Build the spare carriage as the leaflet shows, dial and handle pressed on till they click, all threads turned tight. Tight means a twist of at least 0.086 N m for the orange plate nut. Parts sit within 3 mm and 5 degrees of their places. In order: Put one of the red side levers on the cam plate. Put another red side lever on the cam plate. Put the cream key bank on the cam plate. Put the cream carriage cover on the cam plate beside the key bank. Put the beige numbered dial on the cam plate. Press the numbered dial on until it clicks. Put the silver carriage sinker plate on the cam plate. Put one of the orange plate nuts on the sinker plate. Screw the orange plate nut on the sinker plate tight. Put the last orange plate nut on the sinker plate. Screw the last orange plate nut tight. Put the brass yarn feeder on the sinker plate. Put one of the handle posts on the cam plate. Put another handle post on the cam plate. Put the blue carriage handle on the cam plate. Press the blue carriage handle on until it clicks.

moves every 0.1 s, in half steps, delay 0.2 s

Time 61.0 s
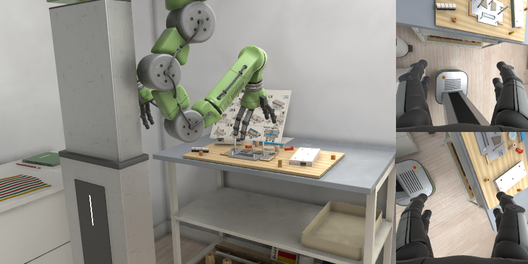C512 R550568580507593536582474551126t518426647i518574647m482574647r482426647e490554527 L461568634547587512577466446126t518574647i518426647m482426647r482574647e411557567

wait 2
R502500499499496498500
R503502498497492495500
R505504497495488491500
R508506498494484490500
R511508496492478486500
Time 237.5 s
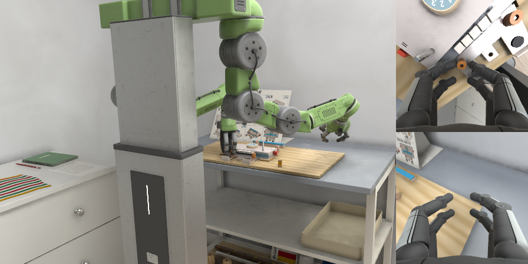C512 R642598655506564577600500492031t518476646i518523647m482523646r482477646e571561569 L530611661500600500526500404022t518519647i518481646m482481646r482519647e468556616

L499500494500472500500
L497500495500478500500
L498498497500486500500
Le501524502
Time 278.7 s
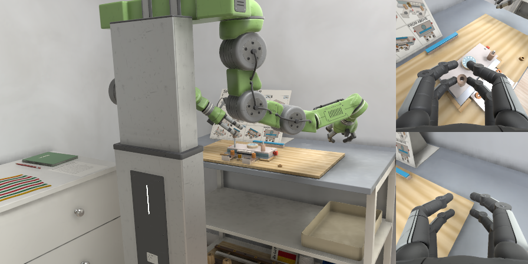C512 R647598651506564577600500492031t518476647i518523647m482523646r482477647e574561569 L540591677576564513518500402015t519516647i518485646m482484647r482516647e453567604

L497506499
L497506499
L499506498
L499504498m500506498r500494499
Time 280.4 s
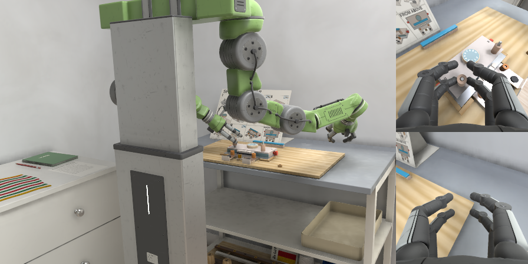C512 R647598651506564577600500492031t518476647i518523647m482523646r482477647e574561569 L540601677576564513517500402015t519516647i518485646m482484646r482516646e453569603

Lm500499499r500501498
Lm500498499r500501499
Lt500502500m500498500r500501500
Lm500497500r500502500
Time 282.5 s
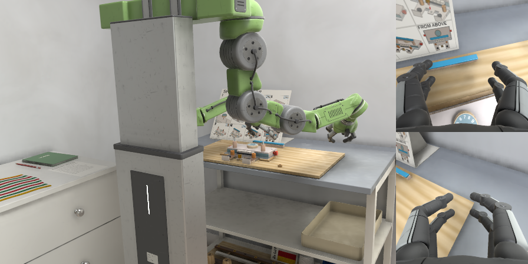C512 R648598651506564577600500492031t518476647i518523647m482523646r482477647e574561569 L578599695550572548569500428124t519570647i518430647m482429647r482571647e484562625

L515522547500482500500t500520486i500482488m500482488r500518488
L504516523500490500500t500515490
L495510507t500506495
Lt500501499i500497498m500497498r500503498
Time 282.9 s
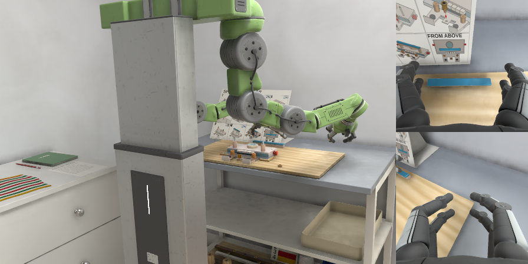C512 R648598651506564577600500492031t518476647i518523647m482523646r482477647e574561569 L584604708541572556581500441126t519594633i518407634m482407634r482593634e493559631

L496500500
hold
hold
hold
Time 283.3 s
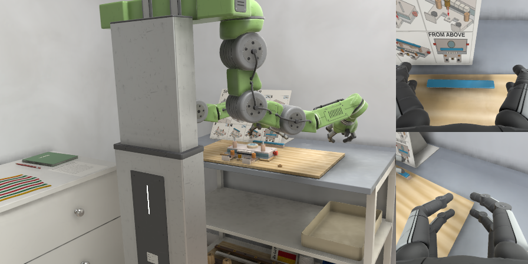C512 R647597651506564577600500492031t518476647i518523647m482523646r482477647e574561569 L583605709541572556581500441126t519596632i518405633m482405633r482596633e493559631

hold
hold
L498498501
hold
Le500508500
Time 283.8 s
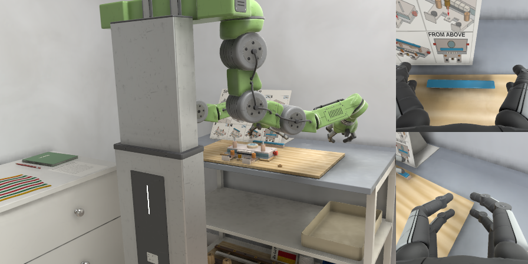C512 R648597651506564577600500492031t518476647i518523647m482523646r482477647e574561569 L584605709541572556581500441126t519596632i518405633m482405633r482596633e493559631

hold
L496504500
L496514500
L495526498
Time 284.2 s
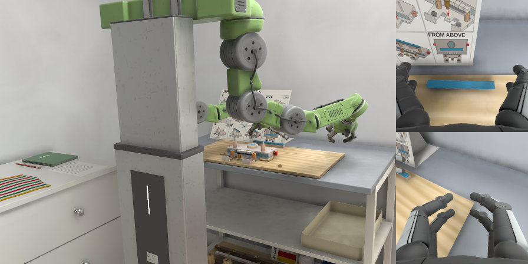C512 R648598651506564577600500492031t518476647i518523647m482523646r482477647e574561569 L583605709541572556581500441126t519596632i518405633m482405633r482596633e493560631

L497534499
L497534499
L497524499
L497510499
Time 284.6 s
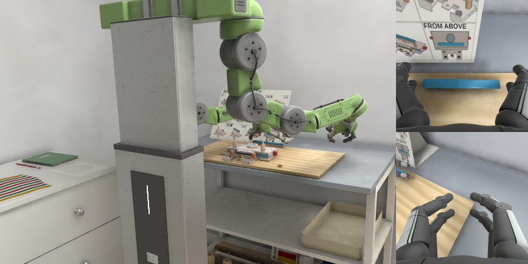C512 R648598651506564577600500492031t518476647i518523647m482523646r482477647e574561569 L583612709540572556581500441126t519596632i518405633m482405633r482596633e493561631

hold
hold
Lt500496503i500503502m500503502r500497502
Lt500494505i500505503m500505503r500495503
Lr500495503
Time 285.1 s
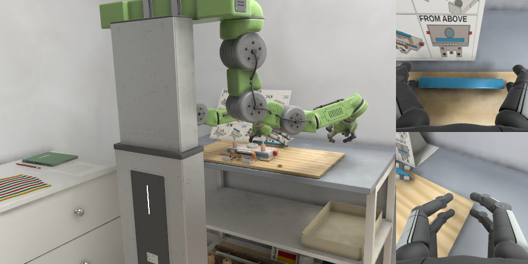C512 R648598651506564577600500492031t518476647i518523647m482523646r482477647e574561569 L583613709541572556581500441126t519595632i518405633m482405633r482596633e493562631

Lt500495504i500505503m500505503r500495503
Lt500495503i500505503m500499499r500501499
Li500507504m500506503r500494503
Lt500484506i500526510m500526511r500474511
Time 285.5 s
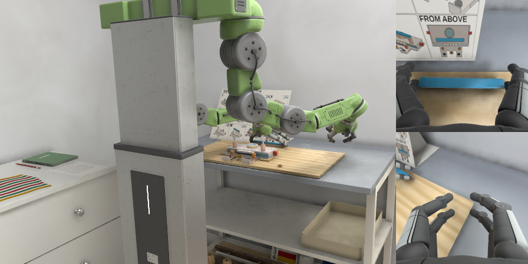C512 R648598651506564577600500492031t518476647i518523647m482523646r482477647e574561569 L583613709541572556581500441126t519588638i518411637m482408635r482592635e493562631

Lt500468509i500550511m500551514r500450514
L497500499t500457509i500566505m500568511r500432511
Lt500513495i500481493m500503503r500497503
Lt500528492i500460491m500503504r500497504
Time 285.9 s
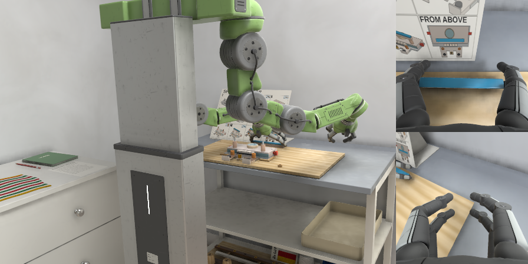C512 R647597651506564577600500492031t518476647i518523647m482523646r482477647e574561569 L583613709541572556581500441072t519552648i518464648m482412637r482588637e493562631

hold
Lm500506505r500494505
Lm500508506r500492506
Lm500510506r500491506
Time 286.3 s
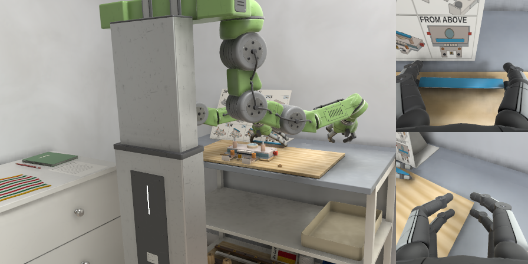C512 R647597651506564577600500492031t518476647i518523647m482523646r482477647e574561569 L583613709541572556581500441126t519585640i518416640m482409636r482591637e493562631

Lm500511506r500490506
Lm500512506r500489506
Lm500513506r500488506
Lm500513506r500487506
Lm500514506r500486506
Lm500515507r500485507
Lr500484507
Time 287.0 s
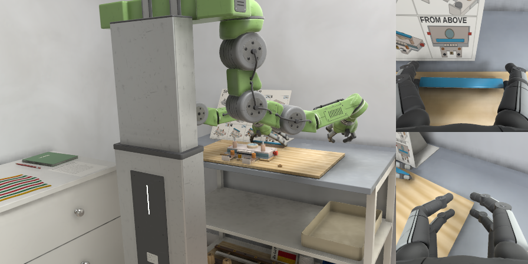C512 R648598651506564577600500492031t518476647i518523647m482523646r482477647e574561569 L583613709541572556581500441126t519586639i518414640m482410636r482590637e493562631

Lm500516508
Lm500517509r500483508
L497498499m500518509r500483508
L496490497r500482509
L493478488m500519509
L488462475m500520509r500481509
L477454455m500520510r500480510
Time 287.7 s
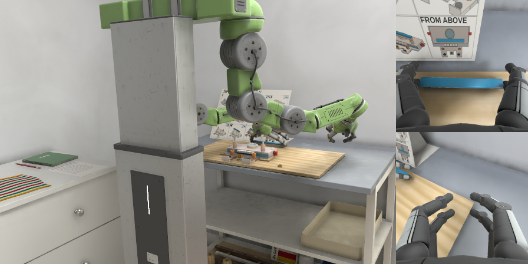C512 R648598651506564577600501492031t518476647i518523647m482523646r482477647e574561569 L583611708540572556581500441126t519586639i518414640m482411637r482589637e492562631

L469452440502498499500m500521510r500479510
L458456429m500522510
L449460425r500478510
L445464425m500523510r500477510
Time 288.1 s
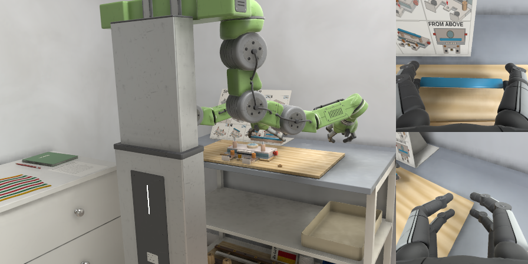C512 R648598651506564577600501492031t518476647i518523647m482523646r482477647e574561569 L578603698541571557581500442126t519586639i518414640m482411637r482589637e484563623

L440468426498498501500m500524510
L439470427r500476510
L438476429m500525511
L445486439m500525511r500475511
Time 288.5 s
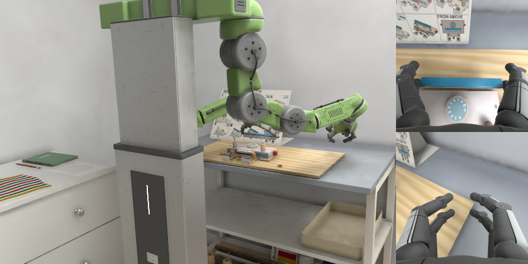C512 R648598651506564577600501492031t518476647i518523647m482523646r482477647e574561569 L566595682540572557582500442126t519586639i518414640m482411638r482589637e470565613

L456494454m500526511r500474511
L473502472
L485508485m500527511r500473511
Lm500528511r500472511
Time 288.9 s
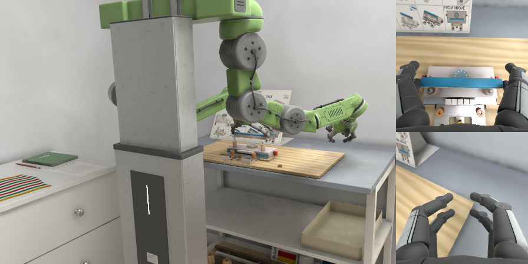C512 R647597651506564577600500492031t518476647i518523647m482523646r482477647e574561569 L555593670540572557582500443126t519586639i518414640m482411638r482589637e460565608

hold
Lm500529511r500471512
hold
Lm500530511r500470512
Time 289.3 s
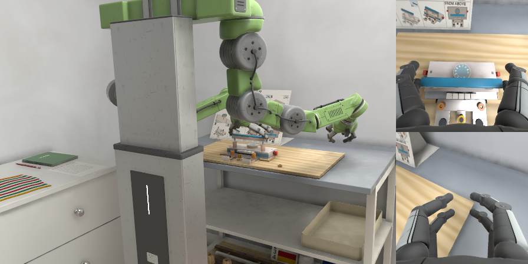C512 R648598651506564577600500492031t518476647i518523647m482523646r482477647e574561569 L555594669540572557582500443126t519586639i518414640m482412638r482589638e459565608

L497500499502498499500r500469512
L496500497m500531511
L498502497r500468512
L496504497r500467512
L497508499m500532512
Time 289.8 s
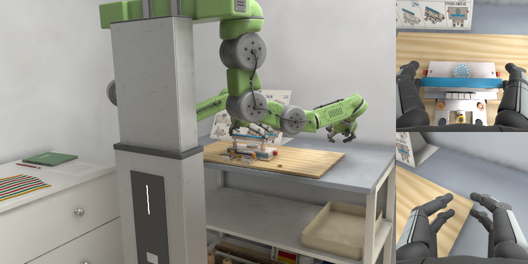C512 R648598651506564577600500492031t518476647i518523647m482523646r482477647e574561569 L555594669539571558582500443126t519586639i518414640m482412638r482589638e459565608

L497508499r500466512
L497508499m500533512
L497504499r500465512
L497502499m500534512r500465512
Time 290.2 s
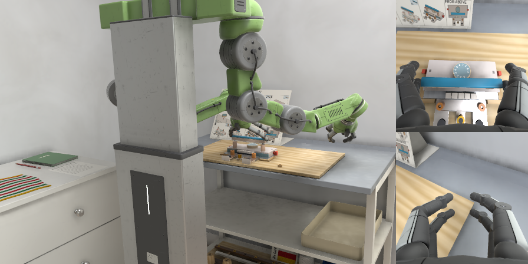C512 R648598651506564577600500492031t518476647i518523647m482523646r482477647e574561569 L555596669539571558582500443126t519586639i518414640m482412638r482589638e458565608

Lr500464512
Lm500535512
Lr500463512
Lm500536512
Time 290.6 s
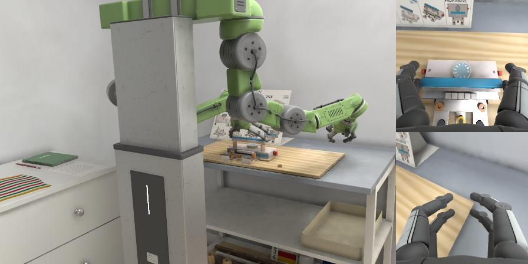C512 R648598651506564577600500492031t518476647i518523647m482523646r482477647e574561569 L555596669539571558582500443126t519586639i518414640m482412638r482588638e458566608

L497502499r500462512
L497504499m500537512
L497506499503500501500
L497508499t500503498i500497497m500535511r500465511
L497508499500500500500t500508494i500491494m500527510r500472510
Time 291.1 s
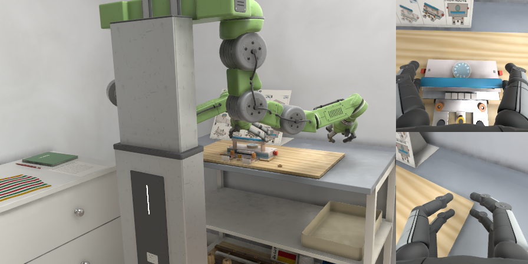C512 R647597651506564577600500492031t518476647i518523647m482523646r482477647e574561569 L555597669540571558582501443126t519586639i518414640m482411638r482588638e458566608

Lt500512490i500486491m500519509r500481509
Lm500517508r500484508e505508502
Lm500515508r500486507
Lm500513507r500488507
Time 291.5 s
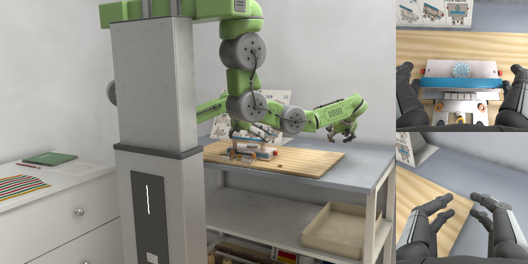C512 R647598651506564577600500492031t518476647i518523647m482523646r482477647e574561569 L555597669540571558582500443126t519598630i518401631m482410637r482589637e458566608

Lm500511506r500490506
Lm500509506r500493505
Lm500506505r500494504
Lm500504504r500496503
Lm500503503r500498502
Lm500502501r500500501
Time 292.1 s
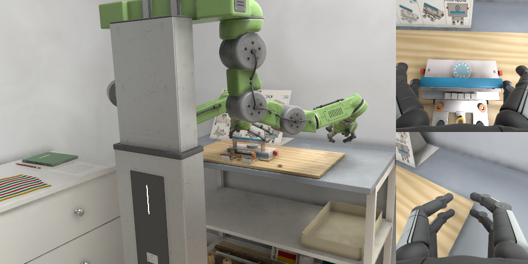C512 R647597651506564577600500492031t518476647i518523647m482523646r482477647e574561569 L555597669540571558582500443126t519599629i518400631m482408637r482591637e458566608

Lm500501500r500501499
Lm500499499r500502498
Lm500498498r500503497
Lm500497497r500504497
L497500499m500496497r500505497
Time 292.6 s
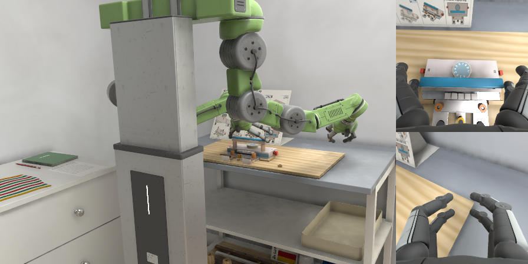C512 R648598651506564577600500492031t518476647i518523647m482523646r482477647e574561569 L555598669539571558582501443126t519599629i518400631m482406635r482594634e458566608

Lm500495496r500505497
Lm500495497r500503498
L497496499r500501499
L497488499r500500499
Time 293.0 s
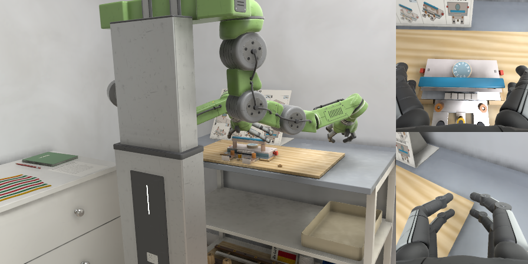C512 R647597651506564577600500492031t518476647i518523647m482523646r482477647e574561569 L555598669539571558582501443126t519599629i518400631m482401631r482600631e458567608

L496476497
L495468496498500501500r500501499
L494464494
L495464496
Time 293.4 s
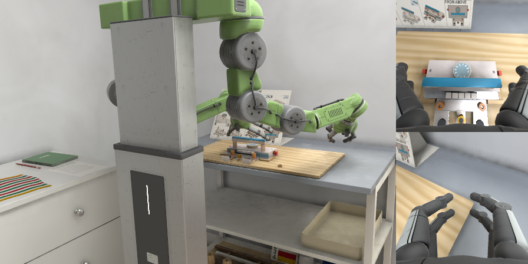C512 R648598651506564577600500492031t518476647i518523647m482523646r482477647e574561569 L554594669539571558582501443126t519599629i518400630m482400631r482599631e458565608

L496470497t500497502i500503501m500501500r500497502
Lt500492507i500509505m500507504r500490506
Lt500488510i500513508m500511506r500488508
L497502499t500489509i500512508m500511507r500488507
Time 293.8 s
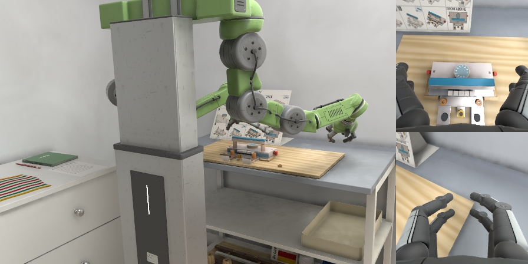C512 R647598651506564577600500492031t518476647i518523647m482523646r482477647e574561569 L554588668539572558582501443126t519596631i518404633m482402632r482597632e459564608

L497502499t500488509i500511508m500511507r500490507
L497504499t500488508i500512508m500511508r500489507
L497504499t500489506i500512507m500513508r500488507
Lt500490504i500513505m500513507r500487506
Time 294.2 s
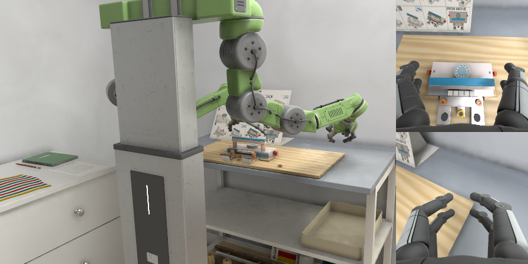C512 R648598651506564577600500492031t518476647i518523647m482523646r482477647e574561569 L554589668539572558582501443126t519579644i518419643m482416641r482582642e459564608

L497502499t500492502i500512503m500514504r500488504
L497504499i500511501m500512502r500490502
L497504499t500497500i500512500m500511500r500489500
L497502499t500497500i500509500m500511500r500488500
